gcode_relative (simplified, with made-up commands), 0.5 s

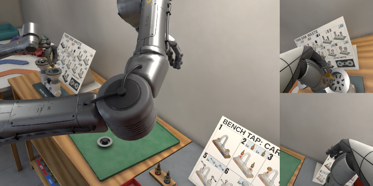R 667 -140 489, 0 0 -100, 100 0 0, 104, tips 9 -10 133, 25 112 135, 7 113 135, -11 113 131. L 437 588 236, 0 0 -100, -70 -72 0, 11, tips 16 -37 134, 26 -64 135, 7 -65 135, -12 -46 60. Base. Camera 239 -785 843, 42 75 -51, 88 -46 5

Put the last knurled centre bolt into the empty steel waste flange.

T2 G91 G1 X1.0 Y-0.7 Z-8.7 A0.0 B0.0 C0.0 S0.0
